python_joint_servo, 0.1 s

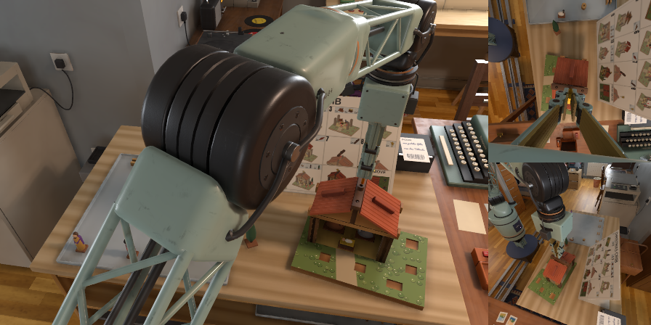R joints 27 44 59 0 76 74, 878 -441 272, 0 0 -100, 98 -20 0, 6. Torso joints 17. Base. Camera 185 -286 888, 73 13 -67, 16 -99 -2
arm.servo_j([0.478, 0.776, 1.032, -0.004, 1.331, 1.297])
arm.gripper.move(0.006)
torso.move(0.017)
base.move(0.000, 0.000, 0.000)

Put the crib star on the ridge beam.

arm.servo_j([0.478, 0.775, 1.036, -0.004, 1.328, 1.297])
arm.gripper.move(0.000)
